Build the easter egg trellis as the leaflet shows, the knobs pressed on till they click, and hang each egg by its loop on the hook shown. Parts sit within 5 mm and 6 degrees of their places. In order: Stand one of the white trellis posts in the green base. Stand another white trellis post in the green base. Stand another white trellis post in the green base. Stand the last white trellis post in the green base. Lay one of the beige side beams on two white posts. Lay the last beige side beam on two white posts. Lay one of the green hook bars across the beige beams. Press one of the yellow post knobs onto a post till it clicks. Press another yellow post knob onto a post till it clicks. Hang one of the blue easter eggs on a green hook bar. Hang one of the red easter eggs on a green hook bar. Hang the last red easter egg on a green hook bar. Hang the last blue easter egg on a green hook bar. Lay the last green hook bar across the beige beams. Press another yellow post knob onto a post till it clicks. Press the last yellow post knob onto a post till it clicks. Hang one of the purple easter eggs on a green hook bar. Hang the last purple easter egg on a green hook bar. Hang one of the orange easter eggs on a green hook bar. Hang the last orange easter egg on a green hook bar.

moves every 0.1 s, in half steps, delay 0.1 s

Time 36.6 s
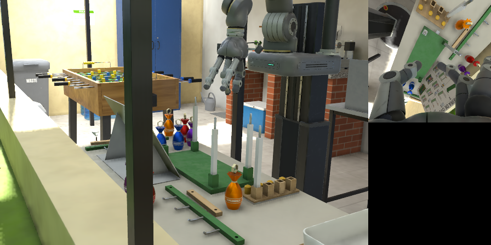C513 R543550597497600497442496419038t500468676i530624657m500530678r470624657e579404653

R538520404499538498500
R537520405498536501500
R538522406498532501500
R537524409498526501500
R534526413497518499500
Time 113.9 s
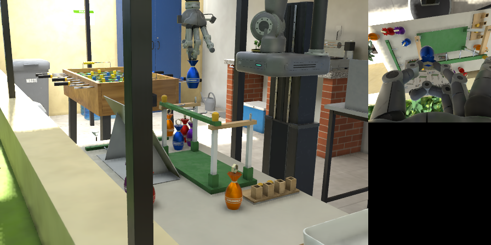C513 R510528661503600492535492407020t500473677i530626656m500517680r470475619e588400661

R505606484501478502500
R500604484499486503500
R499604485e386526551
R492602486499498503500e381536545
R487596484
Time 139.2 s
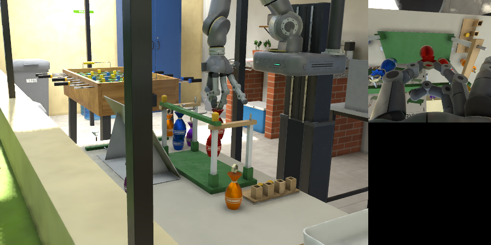C513 R531569619505600493548491413020t500474676i530626656m500518679r470475619e552416670

R484510493
hold
hold
hold
R488498491
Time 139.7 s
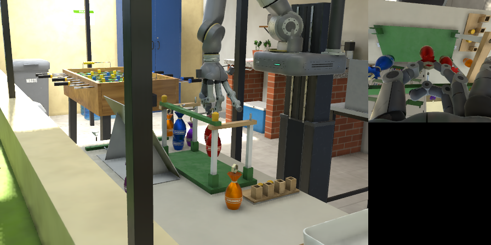C513 R527573617504600493548492413020t500474676i530626656m500518679r470475619e547419667

R475498484
R467498482
R468500483
R472504486
R477506487
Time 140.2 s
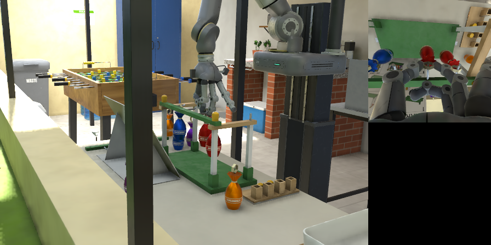C513 R521573613504600494548492413020t500474676i530626656m500518679r470475619e544422666

R486512492
R494514497
R500508500
hold
hold
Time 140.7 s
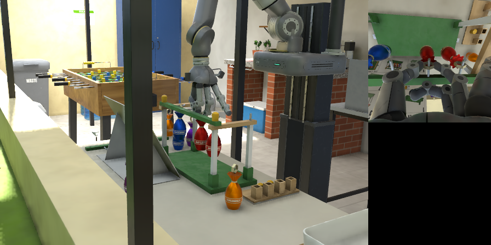C513 R517576611504600494548492413020t500474676i530626656m500518679r470475619e541425665

hold
Rt500489500m500509500
Rt500485499m500507499
R500500500
Rm500509499
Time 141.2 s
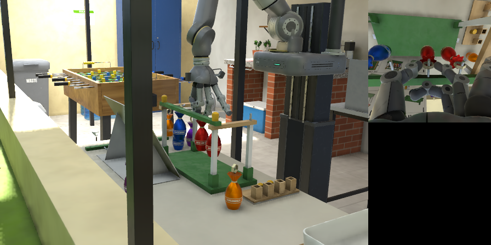C513 R518575611504600493548492413031t500468676i530626656m500522679r470475619e541425665

Rt500499500m500509500
Rt500504500m500507500
Rm500503500
hold
hold
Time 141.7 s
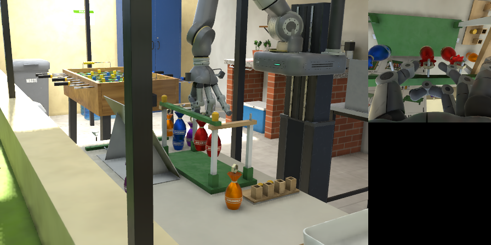C513 R518575611504600493548492413046t500463675i530626656m500532678r470475619e541425665

hold
R500478500
R500456500
R498440508
R495432521500506500500
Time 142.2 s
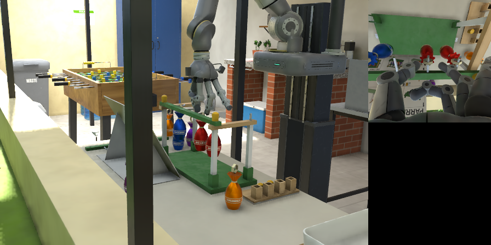C513 R518569611503600493548492413044t500464675i530626656m500532678r470475619e544422667

R488432545499520498500
R481438570499534498500
R477454579499548498500
R477470579501558497500
R479482578502560499500
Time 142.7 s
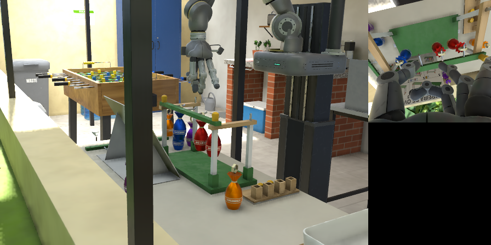C513 R513553627501600492520491402044t500465675i530626656m500532678r470475619e559411678

R478490576500560500500
R480496575500560500500
R478502576502560499500
R480510575502560499500
R480514575500560500500
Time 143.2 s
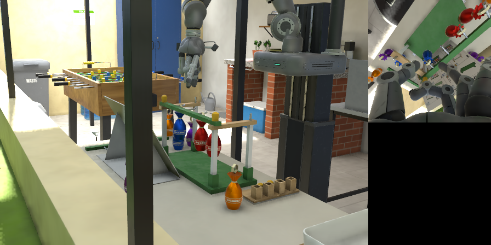C513 R507552648497600492462492408044t500465675i530626656m500532678r470475619e566408682

R480518575501560502500
R480522572501560502500
R481528570502558499500
R480532568502558499500
R481536565501560502500
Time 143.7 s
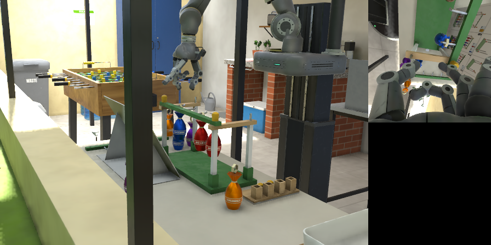C513 R501558669494600495417492445044t500465675i530626656m500532678r470475619e563409684

R485540563501560502500
R485546561501560502500
R486552558501560502500
R485558556503558501500
R487566555503556501500
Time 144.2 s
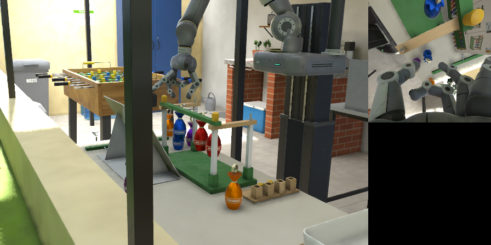C513 R497571686492600499400492500044t500465675i530626656m500532678r470475619e553415686

R489572547501544502500
R491572537501528502500
R494560522501516502500
R498542508
R500520500
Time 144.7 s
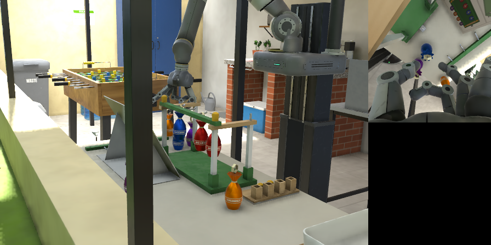C513 R494589696492600503405492531044t500465675i530626656m500532678r470475619e537428687

hold
R502500499500500500500
hold
R500504500
R502524499
R502546499
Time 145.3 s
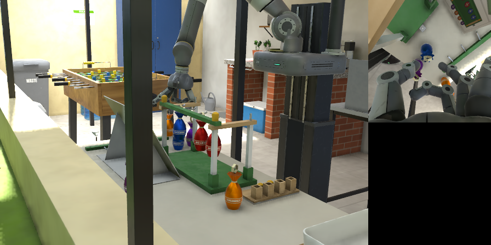C513 R494591697492600503405492531044t500465675i530626656m500532678r470475619e535430688

R502550499
R502542499
R500524500
hold
R500500500
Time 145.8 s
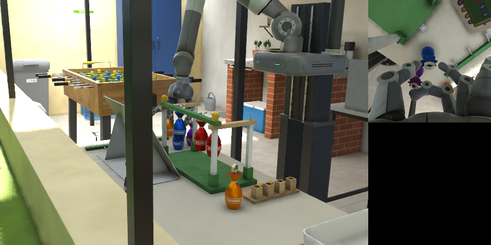C513 R495602696492600503405492531044t500465675i530626656m500532678r470475619e528439689

hold
Rt500510500m500491500
Rt500511500m500493501
Rm500493501
Rm500492500
Rm500490499
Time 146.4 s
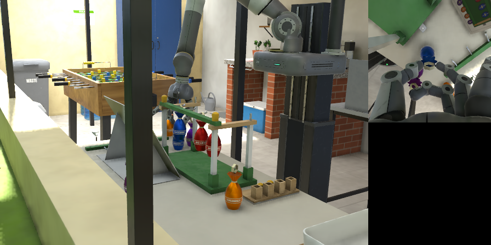C513 R495602696492600503405492531029t500474675i530626656m500526679r470475619e528439689

Rm500491499
Rt500501501m500490499
Rt500502501m500489498
Rt500504500m500488497
Rt500506499m500486495
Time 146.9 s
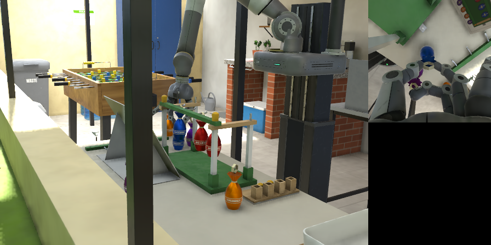C513 R494602696492600503405491531022t500473677i530626656m500518680r470475619e528438689

Rt500509498m500486495
Rt500511496
hold
R500498500
R500480500
R497456499500498500500
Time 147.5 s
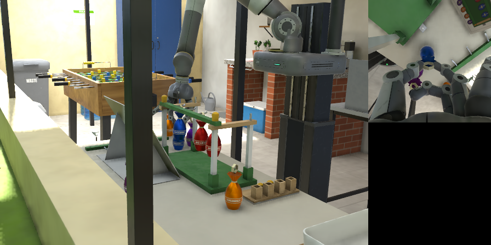C513 R495602696492600503405492531020t500474676i530626656m500518680r470475619e528438689

R495428496500490500500
R498410492500480500500
R499400489500468500500
R498400488499456498500e577438519
R498404483499448498500e574448523
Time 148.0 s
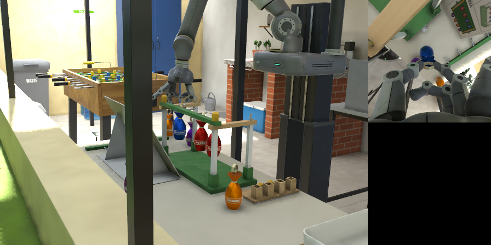C513 R494581695491600502402491516020t500474676i530626656m500518680r470475619e542423688

R497406481499442498500e571454518
R500408475501440497500e569460513
R502410471502440499500
R506414465499440498500
R512418459499440498500
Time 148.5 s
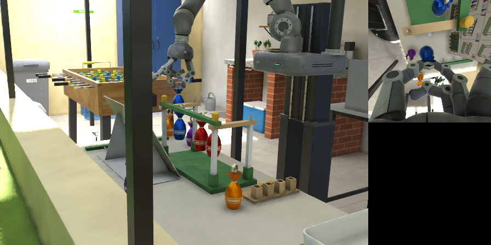C513 R494555688491600498408491463020t500474676i530626656m500518680r470475619e563410692

R520428450499440498500
R533440439499440498500
R542460431499440498500
R551482426498438496500
R554504427499438498500
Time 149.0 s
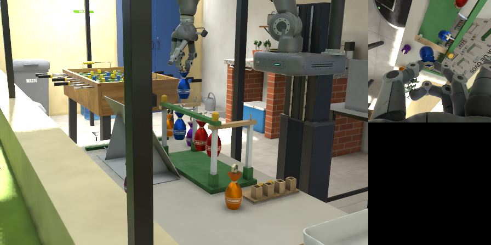C513 R501537673494600494443492418020t500474676i530626656m500518680r470475619e579403686

R556522428499440498500
R555536433499440498500
R550548438499440498500
R544558444499440498500
R536566446499442498500
